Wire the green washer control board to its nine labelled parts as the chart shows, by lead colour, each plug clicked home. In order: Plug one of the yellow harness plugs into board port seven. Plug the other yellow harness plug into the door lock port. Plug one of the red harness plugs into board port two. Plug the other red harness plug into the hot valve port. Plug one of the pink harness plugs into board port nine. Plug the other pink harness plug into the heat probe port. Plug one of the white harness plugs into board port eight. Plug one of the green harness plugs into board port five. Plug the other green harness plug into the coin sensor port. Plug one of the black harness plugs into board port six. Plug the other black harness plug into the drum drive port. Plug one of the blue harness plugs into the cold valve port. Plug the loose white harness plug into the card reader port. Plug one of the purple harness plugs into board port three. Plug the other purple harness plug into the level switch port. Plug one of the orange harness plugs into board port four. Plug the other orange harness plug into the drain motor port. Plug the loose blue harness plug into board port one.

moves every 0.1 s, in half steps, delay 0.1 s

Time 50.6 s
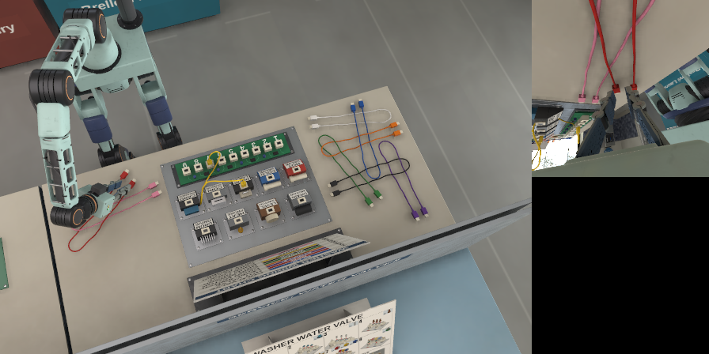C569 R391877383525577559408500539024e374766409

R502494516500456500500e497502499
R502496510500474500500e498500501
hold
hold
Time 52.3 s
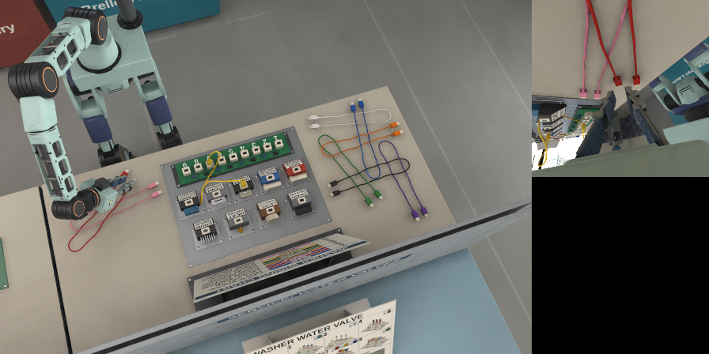C569 R395875385532577556413500550024e363763412

hold
R500504500500498500500
R500510500500496500500
R500512500500496500500
R500512500500496500500
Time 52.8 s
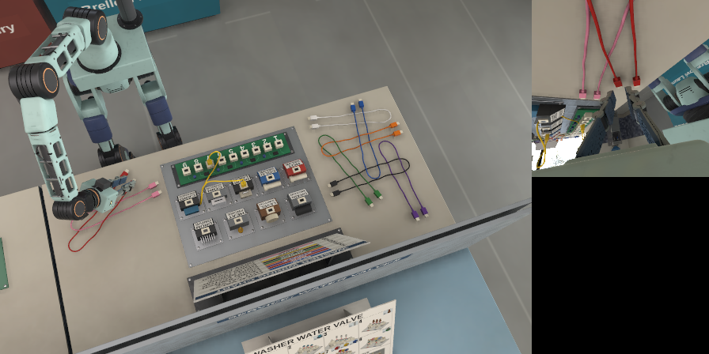C569 R395876386531577556413500549024e363764411

R500512500500496500500
R500512500500496500500
R500510500
R502510499
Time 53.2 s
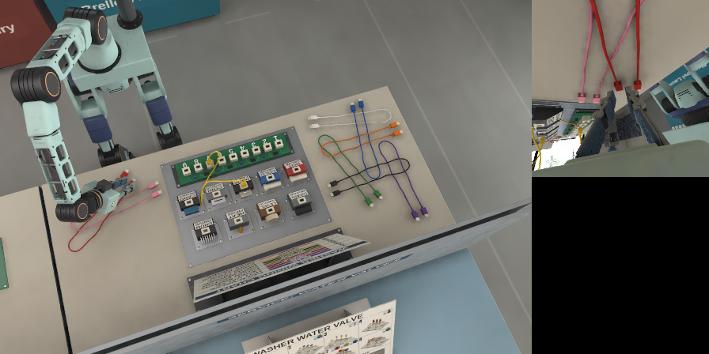C569 R395879386530577557411500546024e364766410

R502510499
R500510500
R500510500
R500508500
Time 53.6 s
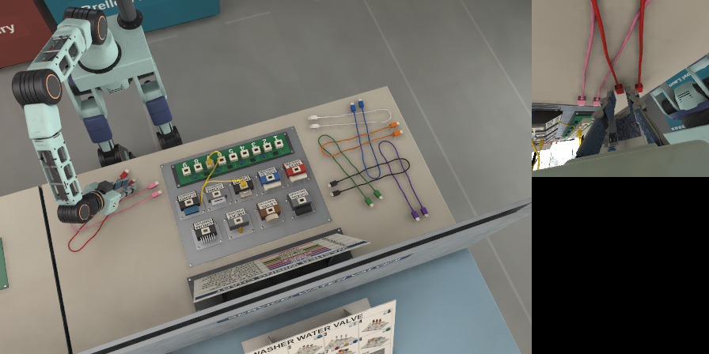C569 R395881386529577557411500546024e364767409

R500506500
R500506500
hold
R500504500
